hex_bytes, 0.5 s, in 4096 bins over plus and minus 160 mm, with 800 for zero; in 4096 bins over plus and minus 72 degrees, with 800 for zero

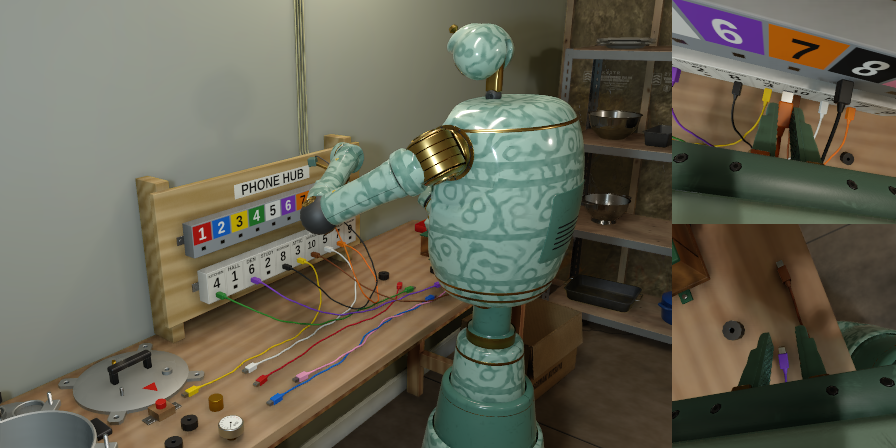R 352 698 1818, 36 89 29, 64 -1 -77, 26. L -63 543 1737, -42 85 33, 64 2 77, 14. Base. Camera 818, -1 32 95, 100 2 0

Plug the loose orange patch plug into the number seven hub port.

800800800800800800C2C8468138377F7802802FF4800800800
